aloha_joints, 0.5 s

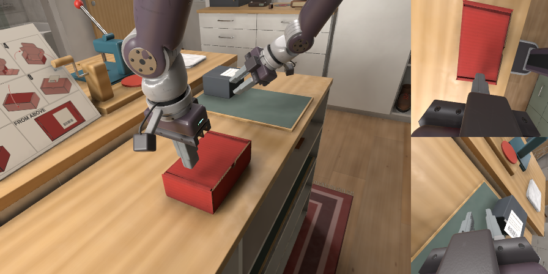R joints 17 13 85 51 -48 -21 -23, 551 -287 98, 75 4 -66, 58 -54 62, 30. L joints -6 56 -14 110 26 31 -107, 462 94 105, 0 -22 -98, -100 1 -1, 0. Torso joints 725. Base. Camera 206 411 407, 48 -70 -53, -85 -52 -7
[-0.108, 0.979, -0.251, 1.912, 0.449, 0.536, -1.863, 0.00, 0.305, 0.220, 1.480, 0.889, -0.845, -0.361, -0.404, 0.32, 0.725, 0.000, 0.000, 0.000]

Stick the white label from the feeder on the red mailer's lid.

[-0.133, 0.966, -0.269, 1.880, 0.270, 0.568, -1.666, 0.00, 0.647, 0.493, 1.403, 0.814, -0.804, -0.858, -1.221, 0.32, 0.723, 0.000, 0.000, 0.000]
